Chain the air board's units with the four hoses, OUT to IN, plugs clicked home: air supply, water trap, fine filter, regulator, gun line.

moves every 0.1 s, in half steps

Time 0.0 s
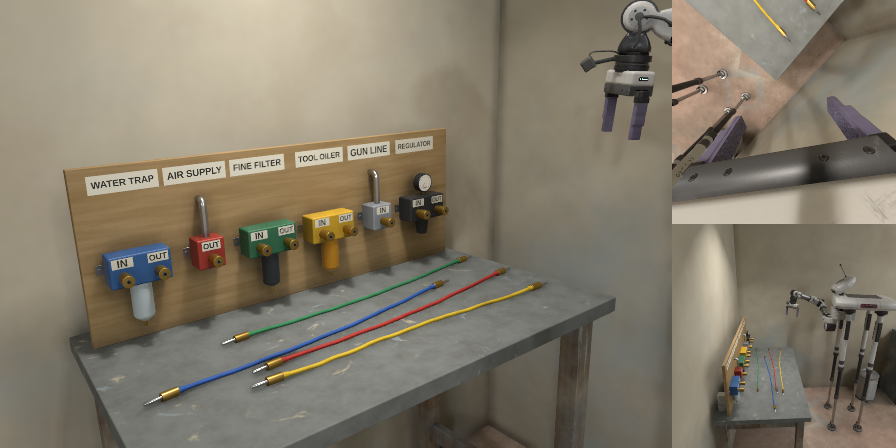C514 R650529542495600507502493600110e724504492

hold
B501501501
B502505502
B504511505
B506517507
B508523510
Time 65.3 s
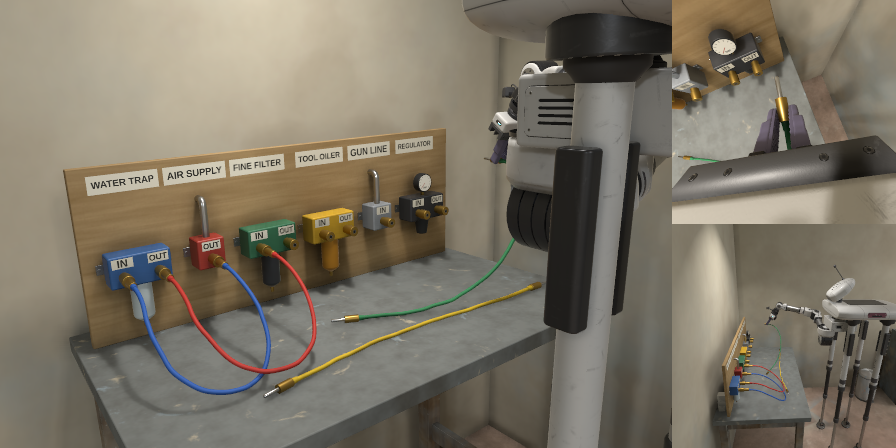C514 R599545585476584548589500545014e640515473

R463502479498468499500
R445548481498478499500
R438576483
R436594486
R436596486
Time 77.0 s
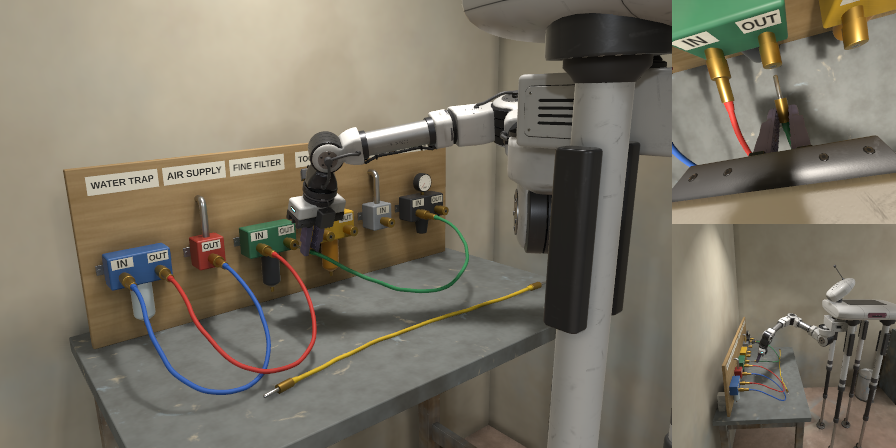C514 R483583529480593530583500556014e584517508

R497498505
R493498507502502501500
R491500509
R493500510
R494500513
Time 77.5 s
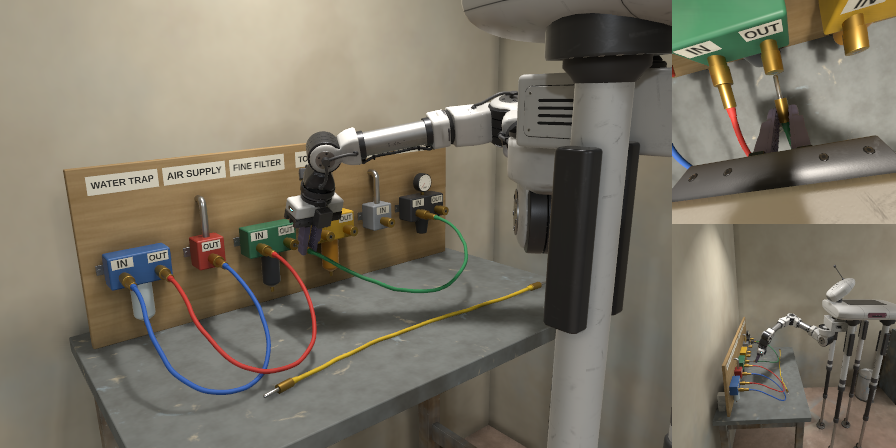C514 R481582531480593531583500556014e582518508

R491500513
R487500518
R485500521
R485500521
R484500523
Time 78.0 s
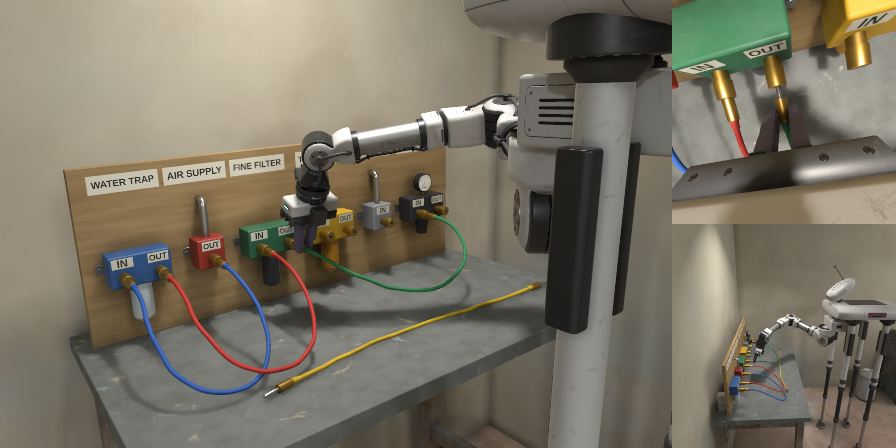C514 R479582535480593530583500556014e579519509

R485500521
R485502524
R482502529
R482504529
R483504527
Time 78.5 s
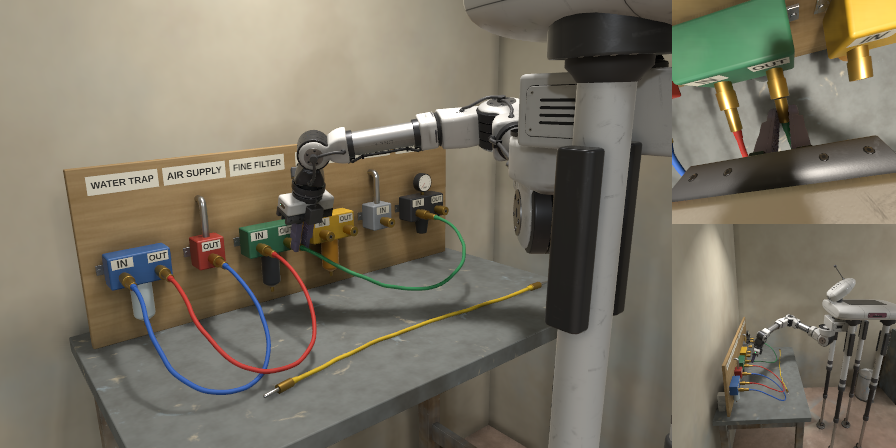C514 R477582537481594529583500556014e577519509

R484504526
R483504527
hold
hold
hold
R489502519
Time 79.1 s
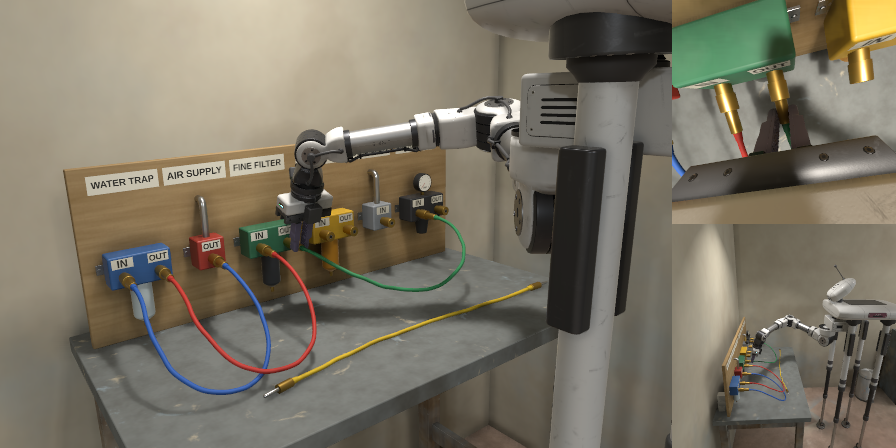C514 R477582537482594528583500556014e576520509

R494502513
R497500505
R500500500
R501500498
hold
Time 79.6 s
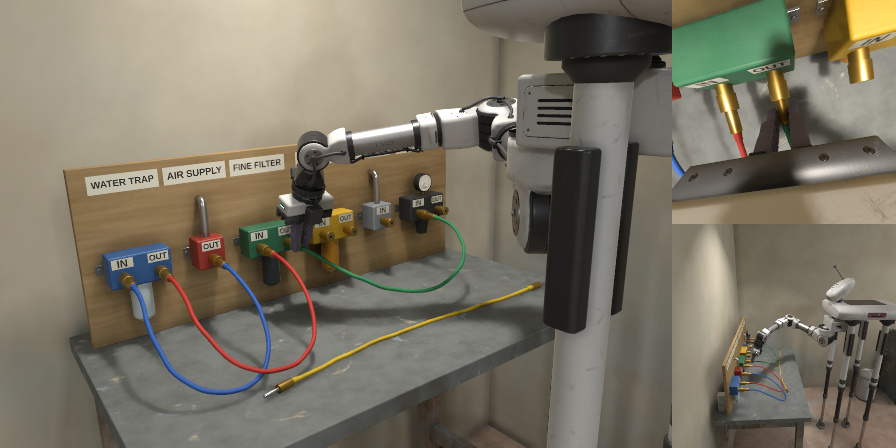C514 R477583537480593530583500556014e577519509

hold
R500500500502500501520
hold
hold
hold
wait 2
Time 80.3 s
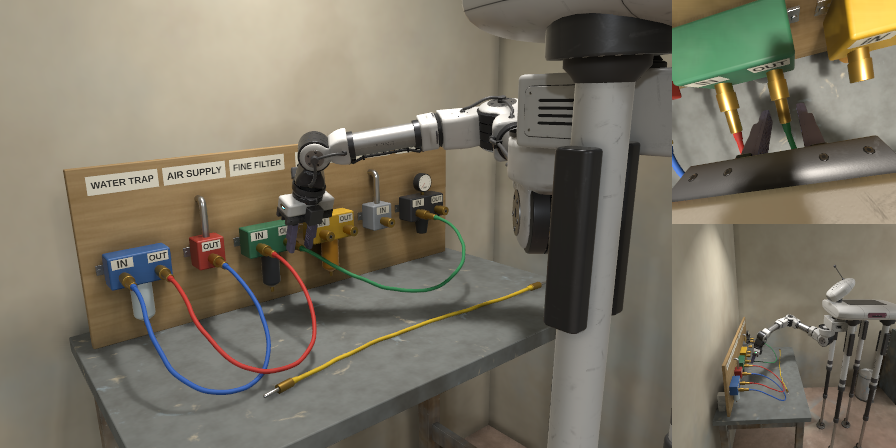C514 R477583537480593530583500556034e578519509

hold
hold
R516472484500502500500
R534446470500506500500
R567442472500516500500
R591464486500526500500
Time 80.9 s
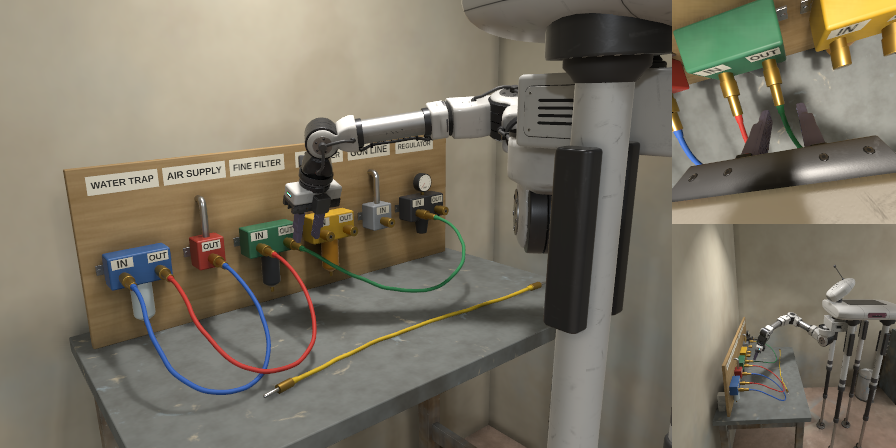C514 R483575533481593532586500552034e584514507

R605488504500536500500
R607502512498538499500e576490476
R609510516498540499500e576522483
R609512516498540499500e576530483
R608512518500540500500e572516475
